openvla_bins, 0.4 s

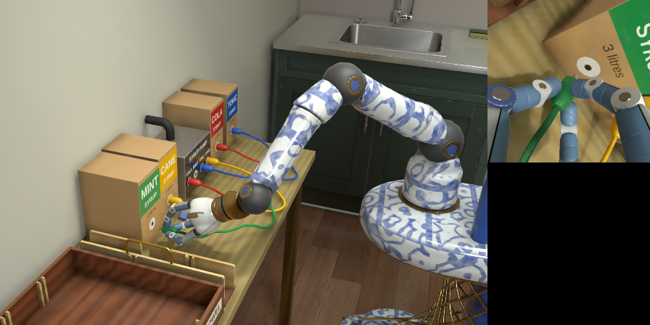R -176 158 1353, -80 32 51, 6 -79 60, 15, tips 0 -17 145, 9 5 145, -16 10 146. Camera 838, 2 -88 -47

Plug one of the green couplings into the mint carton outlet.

127 126 130 130 123 130 0 128 128 128 129 128 128 128 128 128
